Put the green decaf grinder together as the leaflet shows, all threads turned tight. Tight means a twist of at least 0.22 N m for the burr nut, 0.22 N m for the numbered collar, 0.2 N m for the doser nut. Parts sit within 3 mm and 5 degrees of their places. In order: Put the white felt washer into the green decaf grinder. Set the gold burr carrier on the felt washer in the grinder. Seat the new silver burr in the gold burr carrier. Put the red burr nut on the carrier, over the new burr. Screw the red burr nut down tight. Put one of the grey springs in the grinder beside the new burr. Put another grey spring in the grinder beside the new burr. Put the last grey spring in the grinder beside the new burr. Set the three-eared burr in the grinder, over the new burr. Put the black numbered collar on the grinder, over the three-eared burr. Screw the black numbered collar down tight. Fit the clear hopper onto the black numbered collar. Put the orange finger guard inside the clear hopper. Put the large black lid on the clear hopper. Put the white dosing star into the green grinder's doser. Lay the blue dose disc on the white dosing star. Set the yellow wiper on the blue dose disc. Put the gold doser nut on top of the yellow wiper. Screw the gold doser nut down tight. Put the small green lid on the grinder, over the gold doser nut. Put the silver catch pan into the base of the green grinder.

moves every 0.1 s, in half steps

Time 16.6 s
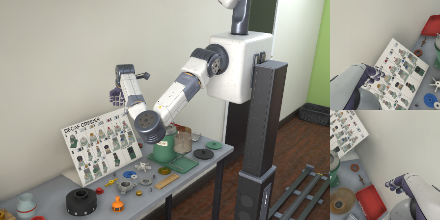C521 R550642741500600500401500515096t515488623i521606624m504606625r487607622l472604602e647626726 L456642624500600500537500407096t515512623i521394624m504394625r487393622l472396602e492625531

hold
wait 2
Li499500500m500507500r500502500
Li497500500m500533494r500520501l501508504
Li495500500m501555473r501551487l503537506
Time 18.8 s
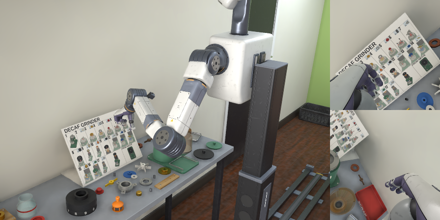C521 R550642741500600500401500515096t515488623i521606624m504606625r487607622l472604602e647626726 L460669626503600503570500429031t516486612i516424608m506456574r490460566l479461560e510641535

L515604509503442498500t501490501i502511497m500500498r500500498l500499498
L515604509503440498500t500501501i500502500m500501500r500499500l500500499
L515606509504440499500t500494496i501507498m500500498r500499498l500500499
L513608507504442499500t500503495i499494502m500500501r500500501l500500501
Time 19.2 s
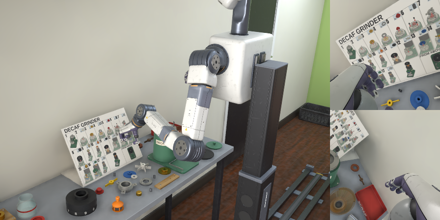C521 R550642741500600500401500515096t515488623i521606624m504606625r487607622l472604602e647626726 L463692628503600508594500465020t516479609i517430606m506456573r490459565l479461559e529653546

L513608507504442499500i499495501
L515608506503442500500e567524567
L513608507503444500500e530514547
L511604507504448502500e495506529
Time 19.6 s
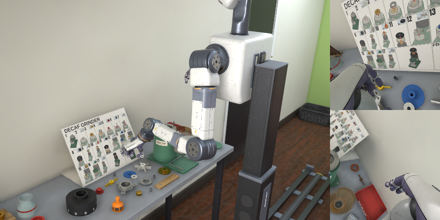C521 R550642741500600500401500515096t515488623i521606624m504606625r487607622l472604602e647626726 L466713630500599511600500503027t516482607i516424608m506456574r490460566l478461560e542658559

L511604507504452502500e477506526
L509594505503460500500e468504521
L508580504503468500500e462502520
L504560502503478500500e466500515
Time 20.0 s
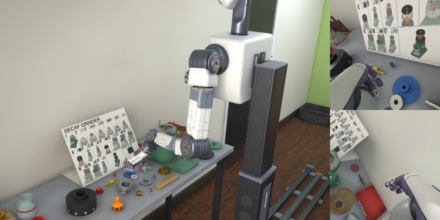C521 R550642741500600500401500515096t515488623i521606624m504606625r487607622l472604602e647626726 L468729631497599513597500526027t516482607i516424608m506456574r490460566l478461560e537659563

L503542500501486502500e476500512
L502524499500492500500e485500507
Le495500504
hold
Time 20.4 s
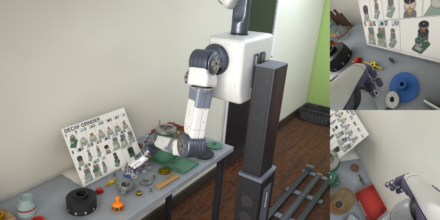C521 R550642741500600500401500515096t515488623i521606624m504606625r487607622l472604602e647626726 L468735631496599513595500532027t516482607i516424608m506456574r490460566l478461560e533659565

L500500500
hold
L498502501
L498512507
L498522510
L498526510e488502514
